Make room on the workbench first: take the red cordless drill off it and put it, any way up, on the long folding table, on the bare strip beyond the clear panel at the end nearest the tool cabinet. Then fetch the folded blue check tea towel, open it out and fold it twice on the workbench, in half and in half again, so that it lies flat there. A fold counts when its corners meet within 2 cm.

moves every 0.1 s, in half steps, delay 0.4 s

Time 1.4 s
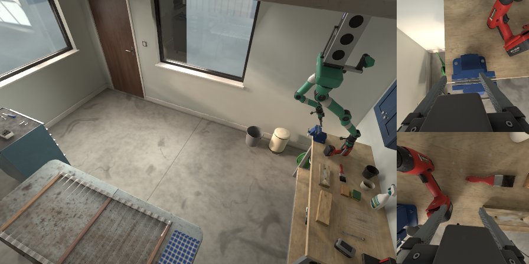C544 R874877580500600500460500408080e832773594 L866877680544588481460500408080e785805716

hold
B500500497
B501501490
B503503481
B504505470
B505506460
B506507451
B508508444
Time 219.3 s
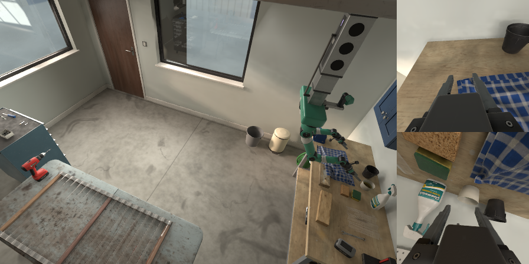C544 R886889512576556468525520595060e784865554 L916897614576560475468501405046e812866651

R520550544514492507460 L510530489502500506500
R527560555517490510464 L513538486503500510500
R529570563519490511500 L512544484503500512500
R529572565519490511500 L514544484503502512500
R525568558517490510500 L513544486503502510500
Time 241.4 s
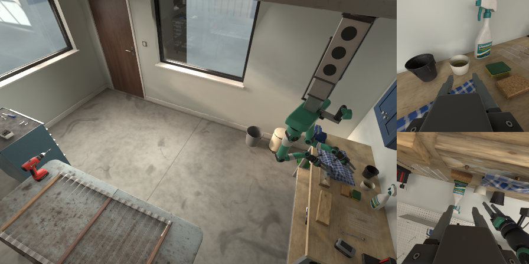C544 R823883526581527448549517585046e713875556 L887891531564542436429499429046e802871611

R549500555500486500500 L546500583499486498500 B499489474
R549500553500488500500 L546500581500486500500 B499489475
R547500554500488500500 L544502582500486500500 B500489475
R547500554500488500500 L546498581500488500500 B500489475
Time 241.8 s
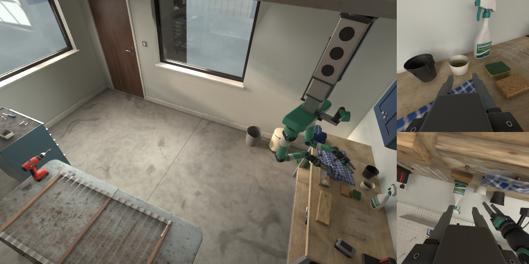C544 R823883526581527448549517585046e712874556 L887891531563542435429499430046e800872608

R546500550500486500500 L543500580500488500500 B500490475
R544500551501486502500 L543500578502488499500 B499490476
R546500550501486502500 L543500578502488499500 B499490477
R544500549500488500500 L542500574500488500500 B500490477
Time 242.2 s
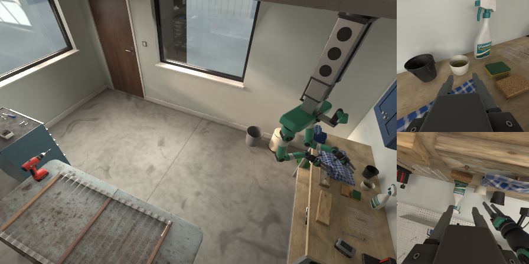C544 R823883526581527448550517585046e712874557 L887891531564542435429499429046e798872605

R543502547502488499500 L539502572500488500500 B500490477
R543500547502490499500 L541500570500488500500 B500491478
R541500545500490500500 L538500569500488500500 B499491479
R541500545500490500500 L538500569500488500500 B500491479
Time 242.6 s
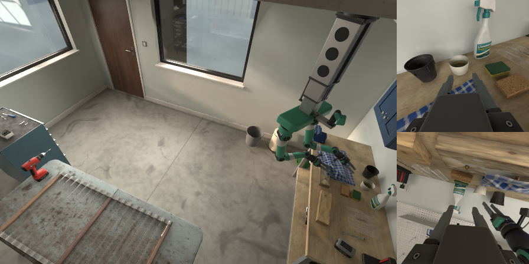C544 R823883526581527448549517585046e712873557 L887891531563542435429500430046e795873601

R538500542500490500500 L537500565500490500500 B500491480
R535500540500488500500 L534500561500490500500 B500492481
R535500540500490500500 L534500561500490500500 B499492482
R535500539500490500500 L532500558500490500500 B499493482
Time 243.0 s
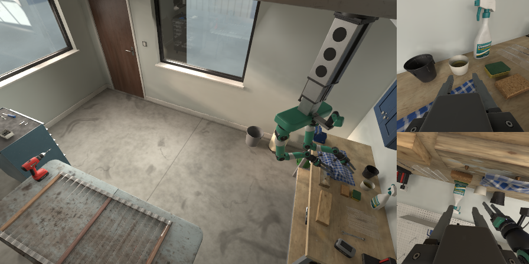C544 R823883526581527447550517585046e712872558 L887890531564542435429500430046e794873598

R532500535500492500500 L531500554500490500500 B500493483
R531500533500492500500 L530500552500492500500 B500493484
R529500532500492500500 L529500548500492500500 B500493485
R526500530500492500500 L527500547502492499500 B500494486
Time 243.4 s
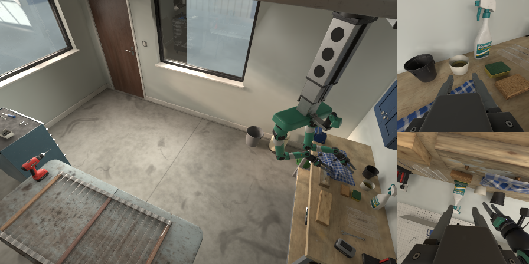C544 R823883526581527448550517585046e712870559 L887891531564542435429499430046e793873595

R526500528500492500500 L526500543 B500495487
R525498525500494500500 L525498539500494500500 B500495488
R523500525500494500500 L520500538500494500500 B500495489
R521500524500494500500 L517500535500494500500 B500495490
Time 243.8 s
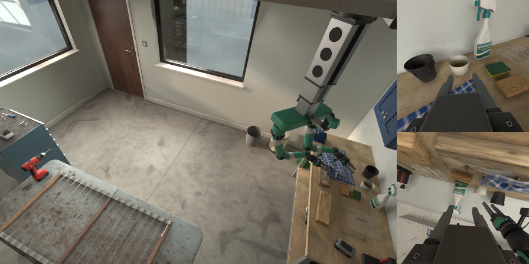C544 R823883526581527448550517585046e712869559 L887891531564542435429499430046e792873592

R518500520 L516500531500494500500 B500496491
R517500516500496500500 L515502527 B500497492
R514500515500496500500 L514500523500496500500 B500497493
R514500513 L513500519 B500497494
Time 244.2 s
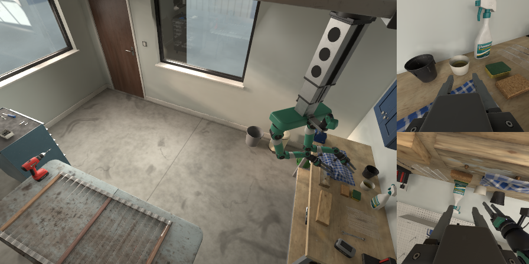C544 R823883526581527448549517585046e712868560 L887890531564542435429500430046e791872590

R509500512500496500500 L510500516500496500500 B500498495
R509500510 L508500514 B500498496
L507500511 B500499497
R503500503
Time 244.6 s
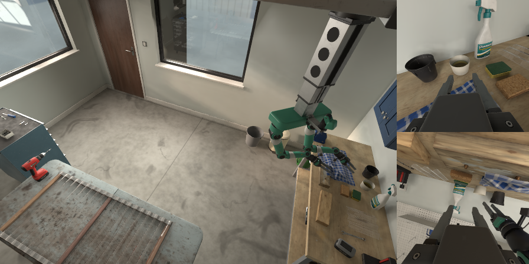C544 R823883526581527448549517585046e712867560 L888890531564542436429500430046e791872589

L503500503
hold
hold
R500502500502500499500
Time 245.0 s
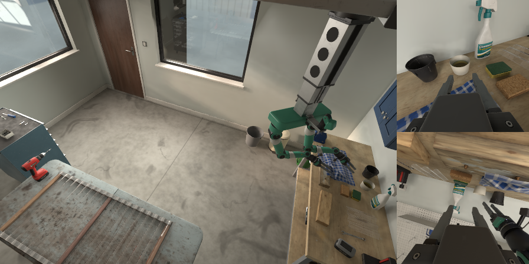C544 R823883526581527448549517585046e712866561 L888891531564542436429500429046e790872588

R501508498512504497500 L501504498
R503518495526506495500 L502508493502502501500
R506526492537510492500 L504514491503504503500
R508532492547514490500 L505514488505504503500
R508538492553516490500 L507518488505504503500
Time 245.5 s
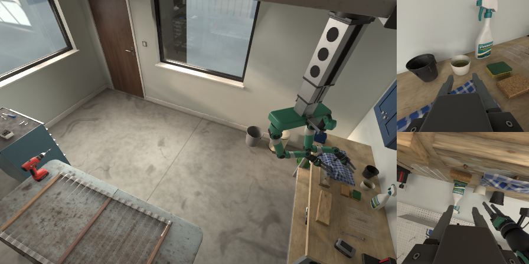C544 R824883527581527448549516586046e713866561 L888891532564542436429500429046e791872588

R506542492559520489500 L507520486505504503500
R507544494565522487500 L508522483505506505500
R507544496569524486500 L508520483505506505500
R508544498573528487500 L506522484505506505500
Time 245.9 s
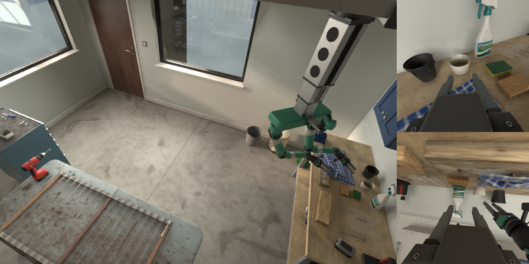C544 R825886526580533450553500585046e714865560 L889892530563544435428500430046e792872588

R506542500577530486500 L506522482505506505500
R505542505579532488500 L506524482505506505500
R506540507581534487500 L506524482507508504500
R507536511582538489500 L505524480507508504500
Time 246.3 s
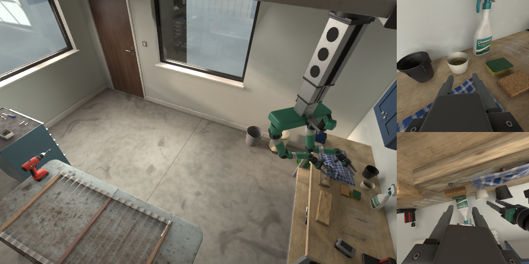C544 R826894524577546455562463569046e718863558 L890896528559547435426500433046e796871586

R507532513582540489500 L505524480508508506500
R508528514582540491500 L505524480508508506500
R508522516582542491500 L503524481508508506500
R507518519583542493500 L501522481505508505500
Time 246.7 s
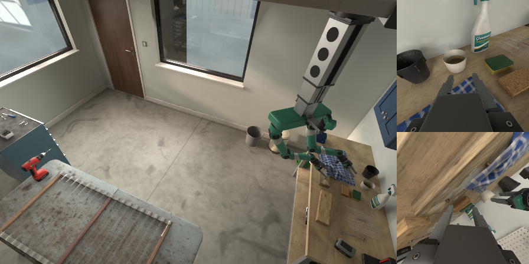C544 R827901525573558465568435533046e722860555 L891900525556551434424501436046e800869585

R504520522581542495500 L500522484505506505500
R504518522580542498500 L500520484505506505500
R502516522579542500500 L500520484507506504500
R502512522575540501500 L498520484507508504500
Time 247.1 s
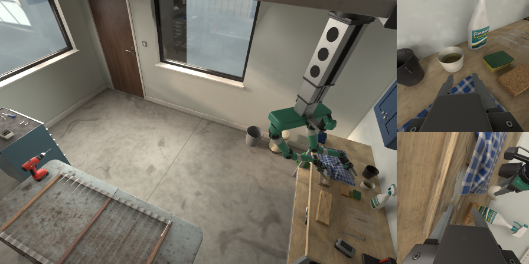C544 R829904527571567478566426484045e726857552 L892904521551555434421501439046e804867583

R504508522573538502500 L498518486505508505500
R506500521566536501500 L498516486505508505500
R509490520562534500500 L499514488505506505500
R510482516556532502500 L499512488505506503500
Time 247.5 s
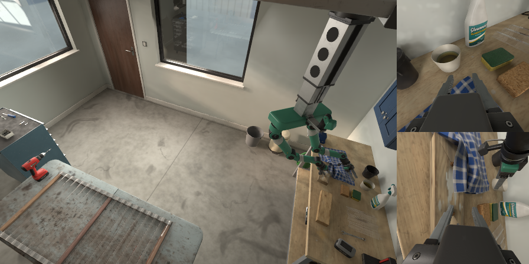C544 R830905530569572492556439444045e728854549 L892907519548558434419501442046e806866581

R509482512552528503500 L497512488505504503500
R509482510548524502500 L497510490503504503500
R506484509540520502500 L497508490503504503500
R504490507527514501500
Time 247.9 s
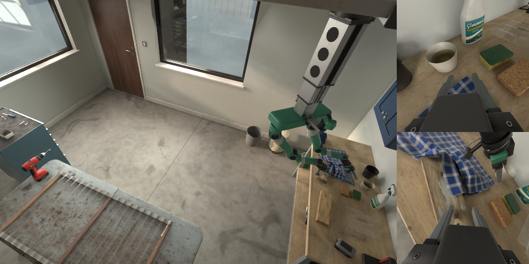C544 R831905533569573506541468415046e731851546 L892909516543561434416500445046e809864579

hold
hold
hold
hold
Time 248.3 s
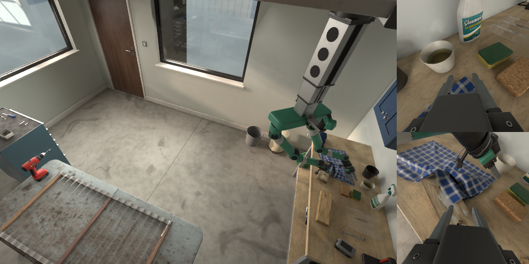C544 R833902536569570517527496404046e733849543 L891911514540564434415500448046e811862578

R491510496501500502486
R482520494499500504500
R475528492
R476528494497500505500
R483520496
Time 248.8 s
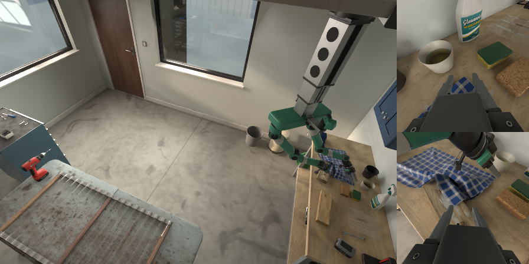C544 R833902536570570518525500403046e733848543 L891911514540564434415500448046e812862578

R489512499
hold
hold
hold
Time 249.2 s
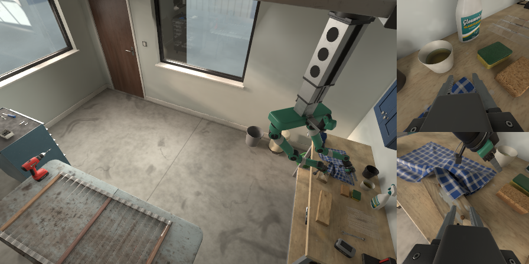C544 R829906535568571517525500403032e731850543 L891911514540564434415500448046e812862578

R500500500
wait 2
R502506499
R502512499500500500492
R502514501
R502512501
R502508501
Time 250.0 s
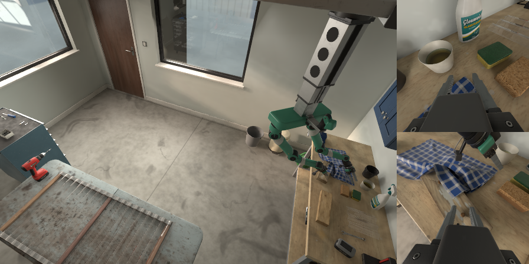C544 R828907534567572517525500403032e730851543 L891911514540564434415500448046e811862578

hold
hold
R500502500500500500490
hold
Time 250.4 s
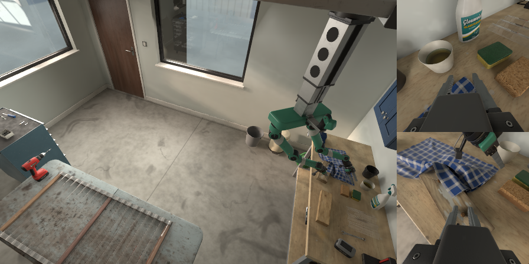C544 R829909535567572517525500403024e731850543 L891911514540564434415500448046e811862578

R499500498500500500486
hold
R498502501
hold
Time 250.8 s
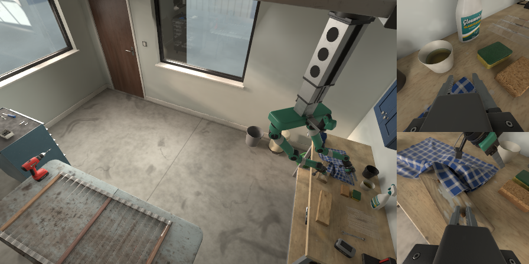C544 R829909535568572517525500403014e731850543 L891911514540564434415500448046e811862578

hold
hold
hold
hold
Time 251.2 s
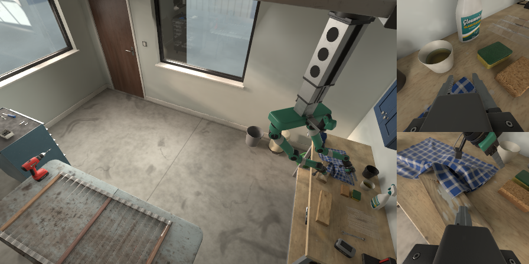C544 R829909535568572517525500403000e731850543 L891911514540564434415500448046e811862578

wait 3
R499500496501502502500
R496500491501504502500
R493500481500508500500
R489502474500512500500
R488502468500514500500
R487500464500516500500
R485500458500518500500
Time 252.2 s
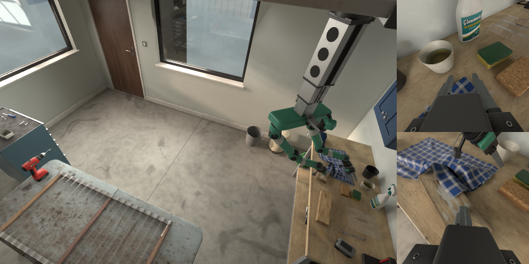C544 R829909534567572516523500403000e731850543 L891911514540564434415500448046e811862578

R485500458500520500500
R488502462500518500500
R489502466500516500500
R491502471498512501500
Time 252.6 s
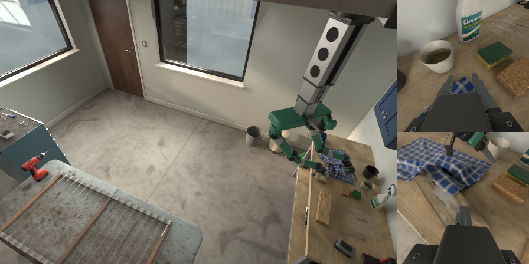C544 R827909529569572511516500401000e729852543 L891911514540564434415500448046e811862578

R492502477498510501500
hold
hold
hold
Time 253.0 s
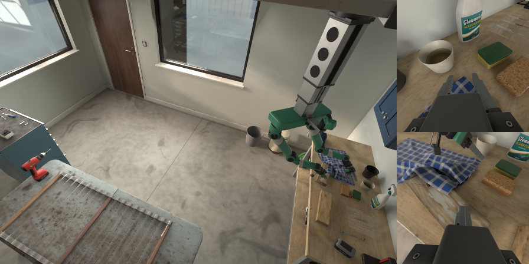C544 R825909523570572505506501400000e726854542 L891911514540564434415500448046e812862578

hold
hold
R499486504501498496540
R500474508502496491540
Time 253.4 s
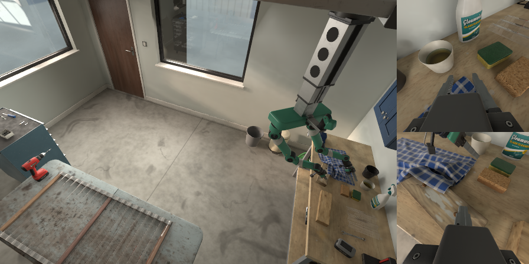C544 R824909521570572502503500400000e725855542 L891911514540564434415500448046e811862578

R505462519501492487540
R513462528499490490540
R529474542499484496529
R543484553501482502500
R553492561500478506500
R556496564498478509500
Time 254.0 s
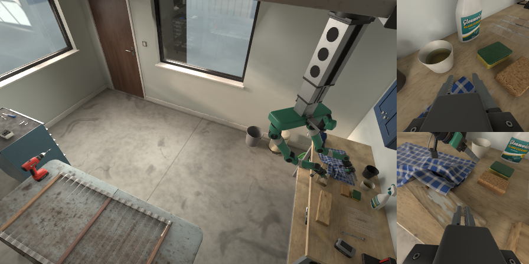C544 R824906522572569503504500400015e723857543 L891912514540564434415500448046e811862578

R550498557498480509500
R539498548500482508500
R525498531
hold
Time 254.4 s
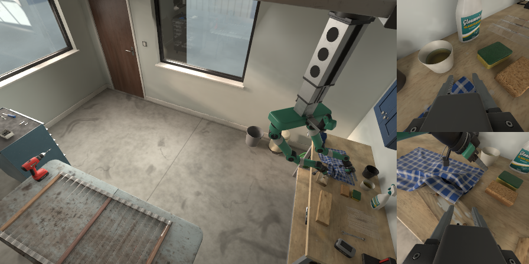C544 R831903531571569511515500401044e731850543 L891911514540564434415500448046e811862578

hold
hold
hold
hold
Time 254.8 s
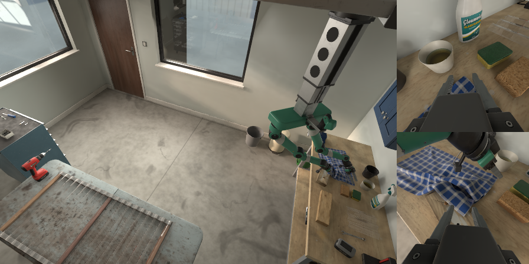C544 R837902538567572517524500403044e739840543 L891911514540564434415500448046e811862578

R502504499499506498500 L502504499502500501500
R504508499499510496500 L501508498
R504512501498516494500 L503512497505500503500
R506512500500516492500 L503512495505500503500
R506514500500518492500 L503512495507500502500
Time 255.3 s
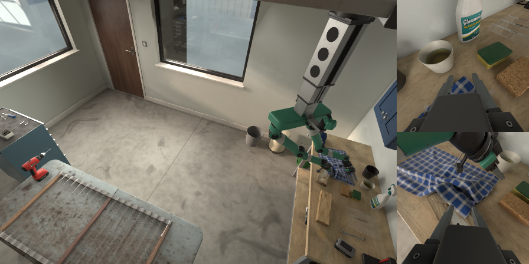C544 R838902539567572518525501403044e740838543 L891911514540564434415500448046e811862578

R506514498500518492500 L503512495505500503500
R506514498500518492500 L503514497505500505500
R506514500500518492500 L503512497505500505500
R506514500500518492500 L505512497507500504500
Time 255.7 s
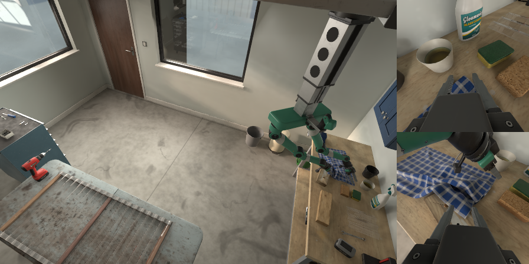C544 R838904539570570512518500402044e739842545 L892913514539566436415500448046e813861577

R506514498500518492500 L503512495
R504512499500518492500 L503512495505500503500
R504510501500516494500 L503510495505500503500
L501508498
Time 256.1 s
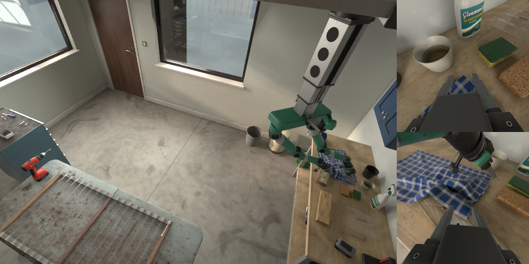C544 R839906539574567504506499400044e737845548 L892915513537569438414500448046e816859575

hold
hold
hold
hold
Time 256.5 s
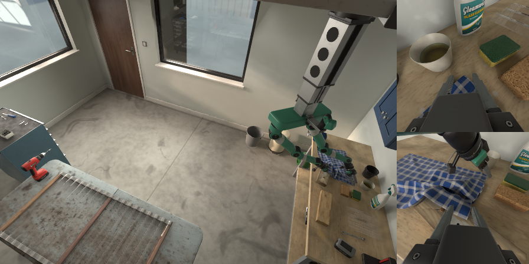C544 R840908538577564498498499400044e736846550 L893917512536571440415500448046e817857574

R500502500 L500502500
L500504500
R500504500 L500506500
L500508500
R501506502502500499500 L498508501
L498508501
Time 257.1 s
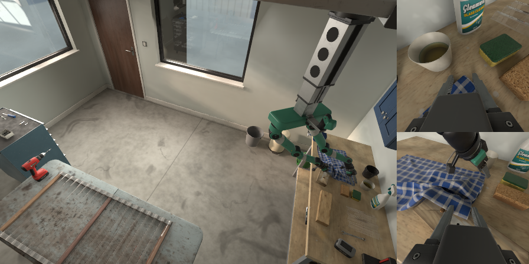C544 R840908539577563496496499400044e737846551 L893918512536572441415500448046e818856573

R500500500500500500500 L500500500
hold
hold
hold
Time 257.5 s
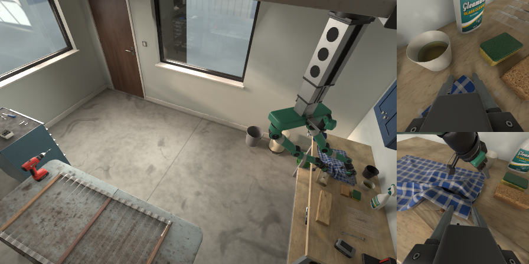C544 R841908539578563496496500400044e737845551 L893919512536572441415500448046e818856573

hold
hold
R498500501500500500494 L500500500500500500492
R498502501506500500500 L500502500
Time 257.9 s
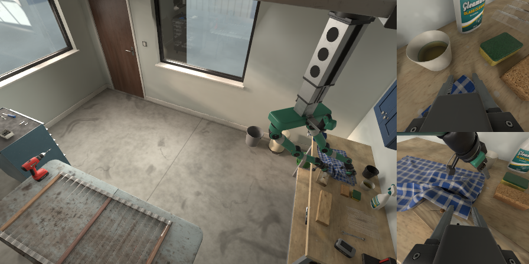C544 R841908539578563496495500400044e737846551 L893919512536572441415500448046e818856573

R498504499510500499500
R499502498510500499500
hold
hold
R500502500500502500490 L500504500500500500490
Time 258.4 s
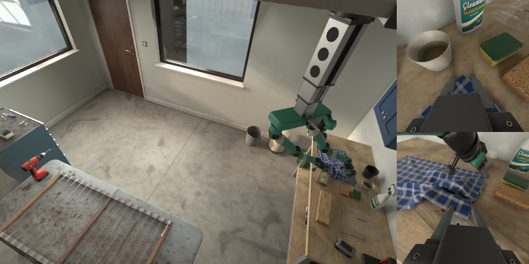C544 R840908539578563497496501400038e737846551 L893919512536572441415500448038e818856573

R500502500500502500490 L500504500500500500490
R500502500500500500503 L500504500500500500490
hold
L498504501500500500503
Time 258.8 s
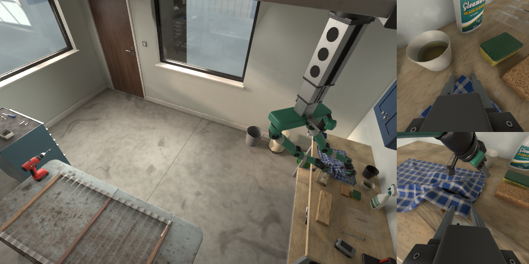C544 R840909538578562500496505400038e737845549 L893919512536572441415500448038e818856573

hold
hold
hold
R498502501501500502490 L498504501502500499490
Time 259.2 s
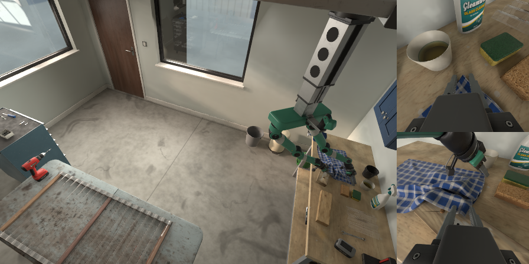C544 R841909538578562499495505400031e738845549 L893919512536572440415500448028e818856573

R498502501501500502490 L498504501502500499490
R498502501501500502497 L498504501500500500490
R498502501500500500504 L502504501500500500503
R498502501500500500492 L502504501500500500496
